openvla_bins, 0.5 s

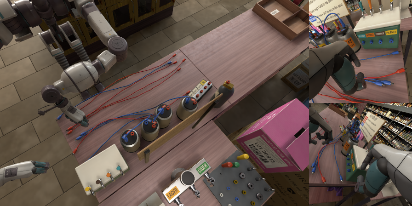R -544 319 841, 19 35 92, 96 -25 -10, 10, tips 24 36 133, 26 80 135, 8 54 93. L -448 125 1051, -9 52 85, -93 -34 11, 11, tips 24 -36 133, 26 -80 135, 8 -54 93. Base. Camera 1184, 4 -40 -91

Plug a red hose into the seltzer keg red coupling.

128 128 128 128 128 128 23 128 128 128 128 128 128 128 128 128 124 139 131 128 128 127 22 128 128 128 128 128 128 128 128 128 128 128 128
